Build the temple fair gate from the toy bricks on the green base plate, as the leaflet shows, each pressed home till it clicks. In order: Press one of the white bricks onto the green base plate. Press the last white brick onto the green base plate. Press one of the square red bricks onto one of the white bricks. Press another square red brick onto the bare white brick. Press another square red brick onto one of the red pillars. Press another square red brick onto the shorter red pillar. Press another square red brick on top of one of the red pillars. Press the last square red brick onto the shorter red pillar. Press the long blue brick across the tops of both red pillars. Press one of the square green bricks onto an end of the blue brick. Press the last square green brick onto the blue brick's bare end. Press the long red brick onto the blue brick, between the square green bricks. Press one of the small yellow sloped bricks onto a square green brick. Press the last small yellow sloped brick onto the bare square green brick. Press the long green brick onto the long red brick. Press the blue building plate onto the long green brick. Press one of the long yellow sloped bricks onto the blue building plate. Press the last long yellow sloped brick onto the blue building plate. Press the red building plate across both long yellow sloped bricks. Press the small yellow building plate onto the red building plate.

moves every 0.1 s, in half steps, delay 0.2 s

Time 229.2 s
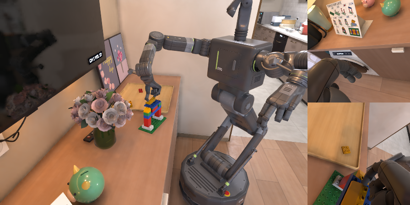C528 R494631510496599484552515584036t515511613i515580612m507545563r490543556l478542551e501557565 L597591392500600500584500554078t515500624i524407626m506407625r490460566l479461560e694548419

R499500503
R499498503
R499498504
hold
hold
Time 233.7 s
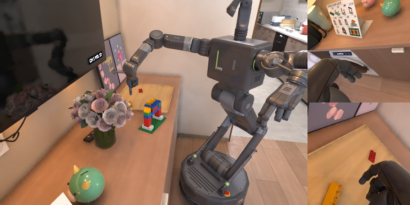C528 R457641561502600497490503599046t515505622i515589623m507543574r490541566l479539560e503559592 L597591392500600500584500554078t515500624i524407626m506407625r490460566l479461560e695548419

R492568509503486503500
R496540501501492502500
hold
R500500500
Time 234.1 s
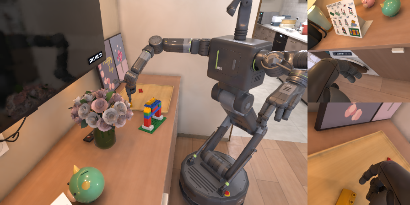C528 R454657565501600500477500597046t514505622i515589623m507543574r490541566l478539560e503568592 L596591392500600500584500554078t515500624i524407626m506407625r490460566l479461560e695548419

hold
hold
hold
hold
R499500498
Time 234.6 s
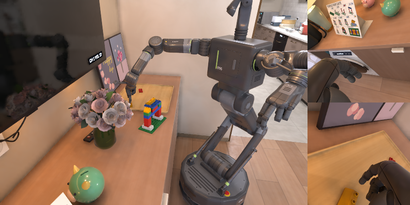C528 R454658565500600500476500597046t514505622i515589623m507543574r490541566l478539560e503569592 L596591392500600500584500554078t515500624i524407626m506407625r490460566l479461560e695548419

hold
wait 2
R503512501
R505526503e500520500
R505536503e500534500
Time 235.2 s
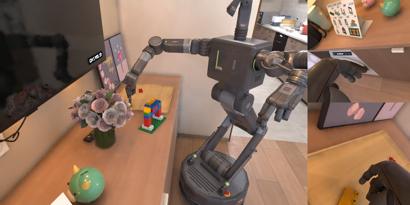C528 R454658565500600500476500597046t514505622i515589623m507543574r490541566l478539560e502569592 L596591392500600500584500554078t515500624i524407626m506407625r490460566l479461560e695548419

R503534501
R501528502
R500522500
R501512502
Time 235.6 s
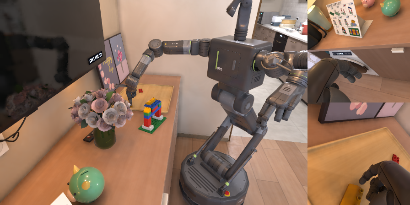C528 R454664565500600500476500597046t514505622i515589623m507543574r490541566l478539560e502574592 L596591392500600500584500554078t515500624i524407626m506407625r490460566l479461560e694548419

hold
hold
Rt501501498i500497496
Rt501504493i500495492
